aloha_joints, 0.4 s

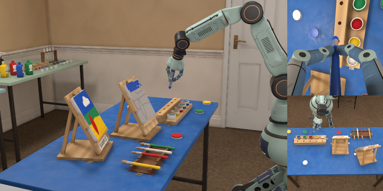R joints 10 10 98 -29 48 -128, 498 -180 226, 21 -42 -88, -67 59 -45, 5, tips 0 -10 145, 10 5 145, -9 4 145. Torso joints 177. Base. Camera 427 1634 608, 12 -96 -25, -99 -12 -1
[0.166, 0.171, 1.712, -0.503, 0.833, -2.241, 0.04, 0.000, -0.010, 0.145, 0.010, 0.005, 0.145, -0.009, 0.004, 0.145, 0.177, 0.000, 0.000, 0.000]

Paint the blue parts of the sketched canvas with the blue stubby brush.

[-0.029, 0.099, 1.784, -0.725, 0.710, -2.070, 0.19, 0.000, 0.015, 0.128, -0.022, -0.013, 0.117, 0.022, -0.013, 0.118, 0.177, 0.000, 0.000, 0.000]
